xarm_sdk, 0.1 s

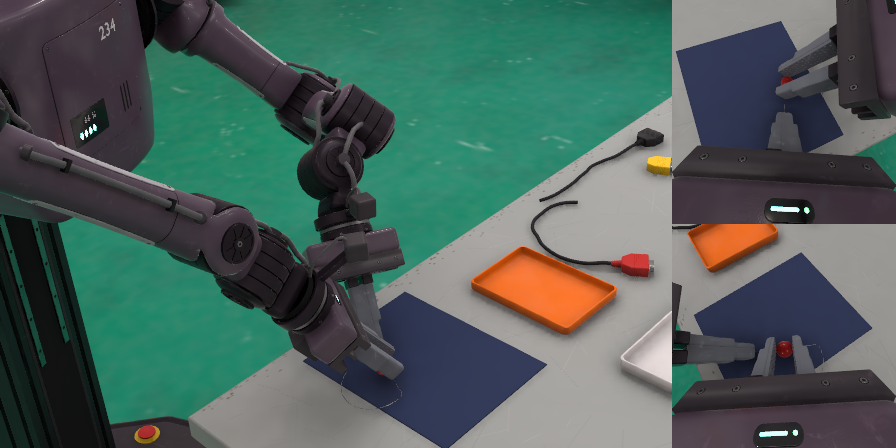R 532 -96 28, 51 40 -76, 61 -79 0, 22. L 498 -52 18, 41 -50 -77, -77 -63 0, 0. Base. Camera 865 -905 761, -36 77 -53, 92 38 -7
right.set_servo_cartesian([532.2, -96.1, 27.6, -179.6, -40.2, 37.4])
right.set_gripper_position(167)
left.set_servo_cartesian([498.2, -51.9, 17.9, -179.8, -40.1, -50.8])
left.set_gripper_position(0)
base.move(0.0, 0.0, 0.0)

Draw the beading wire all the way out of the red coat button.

right.set_servo_cartesian([532.2, -96.0, 27.7, -179.8, -40.3, 37.5])
right.set_gripper_position(106)
left.set_servo_cartesian([491.8, -44.9, 18.0, -179.8, -40.2, -50.8])
